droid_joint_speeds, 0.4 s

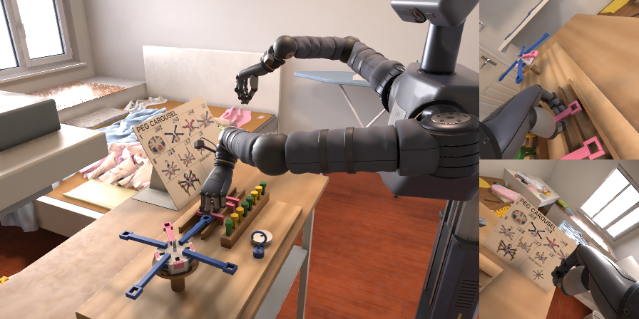R joints 118 67 -105 118 65 -73 64, 546 -306 1147, 14 -2 -99, 98 -16 14, 0, tips 14 39 123, 21 48 125, 4 50 125, -12 51 122, -28 53 109. L joints 80 -3 -101 59 64 -105 140, 582 23 898, 0 0 -100, -24 -97 0, 16, tips 15 -31 124, 23 -62 126, 7 -62 125, -10 -40 66, -21 -39 59. Torso joints 729. Base. Camera 328 914 1486, 17 -89 -41, -98 -19 0

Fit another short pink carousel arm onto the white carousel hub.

[0.00, 0.00, 0.00, 0.00, 0.00, 0.00, 0.00, 1.00, 0.000, 0.000, 0.000, 0.000, 0.000, 0.000, 0.000, 0.000, 0.000, 0.000, 0.000, 0.000, 0.000, 0.000, 0.000, 0.00, 0.00, 0.00, 0.00, 0.00, 0.00, 0.00, 1.00, 0.000, -0.009, 0.000, 0.000, 0.021, 0.001, 0.000, 0.020, 0.002, 0.000, 0.000, 0.000, 0.000, 0.000, 0.000, 0.000, 0.000, 0.000, 0.000]
